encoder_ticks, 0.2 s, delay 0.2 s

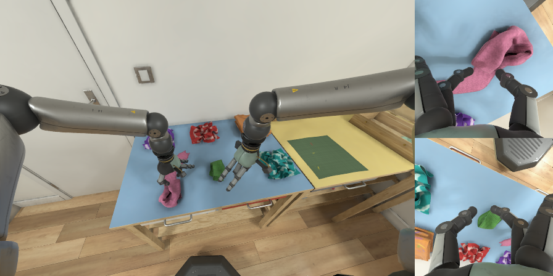R joints 117 34 -117 121 -70 14 48, 451 -155 925, 0 0 -100, -59 81 0, 24, tips 0 -22 145, 23 102 129, 0 20 147, -23 102 129. L joints 106 31 -118 113 -67 5 125, 472 145 848, 0 0 -100, -71 70 0, 41, tips 0 31 145, 23 -102 130, 0 -27 146, -23 -101 130. Torso joints 682. Base. Camera 138 -2 1414, 73 -2 -69, -3 -100 0
3380,2435,721,3421,1254,2202,2592,24,0,-22,145,23,102,129,0,20,147,-23,102,129,3250,2399,708,3331,1287,2104,3468,41,0,31,145,23,-102,130,0,-27,146,-23,-101,130,682,0,0,2048

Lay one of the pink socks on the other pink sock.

3381,2435,721,3421,1254,2203,2592,24,0,-22,145,23,103,129,0,21,146,-23,103,129,3235,2401,721,3326,1278,2097,3653,41,0,30,144,23,-103,129,0,-29,146,-23,-103,128,682,0,0,2048
